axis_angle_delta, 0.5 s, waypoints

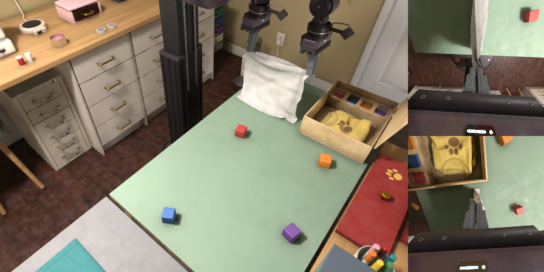R 453 12 219, 10 -7 -99, -7 -100 6, 2. L 216 27 219, -5 -7 -100, -6 -100 7, 2. Base. Camera 688 -844 759, -44 54 -72, 79 62 -1

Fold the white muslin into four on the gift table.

right position: 0.2 3.1 -2.2; rotation: -0.85 -0.53 0.00 0.5; gripper: 0.0
left position: 0.1 3.2 -2.3; rotation: 0.04 -0.99 -0.16 0.8; gripper: 0.0
base: 0.0 0.0 0.0
